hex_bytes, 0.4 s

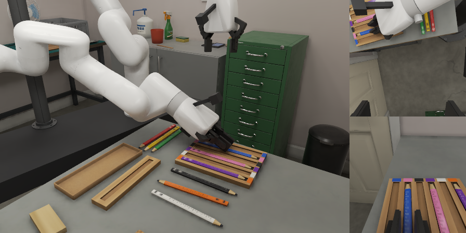R 134 395 672, 76 47 -45, -51 0 -86, 18. L 142 186 883, 0 98 -19, -70 13 70, 89. Camera 432, 0 43 90, 100 0 0

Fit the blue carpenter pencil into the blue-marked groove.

7F58038067F87F07F4E39800800800800800800000
